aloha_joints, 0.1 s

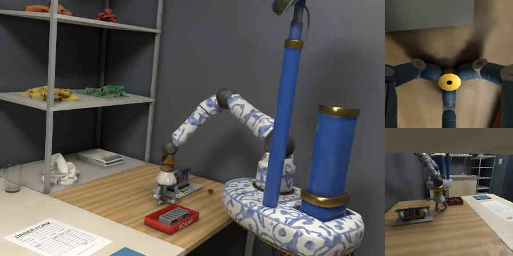R joints 3 63 38 99 -58 40 -100, 486 199 3, -1 1 -100, -98 22 1, 23, tips 0 -19 133, 17 10 133, -17 10 133. Torso joints 524. Base. Camera -920 1199 687, 77 -61 -19, -60 -79 10
[0.058, 1.100, 0.660, 1.732, -1.010, 0.693, -1.749, 0.16, 0.000, -0.019, 0.133, 0.017, 0.010, 0.133, -0.017, 0.010, 0.133, 0.524, 0.000, 0.000, 0.000]

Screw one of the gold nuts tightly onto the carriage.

[0.058, 1.101, 0.660, 1.732, -1.010, 0.693, -1.749, 0.05, 0.000, -0.016, 0.130, 0.009, 0.005, 0.128, -0.009, 0.005, 0.128, 0.524, 0.000, 0.000, 0.000]
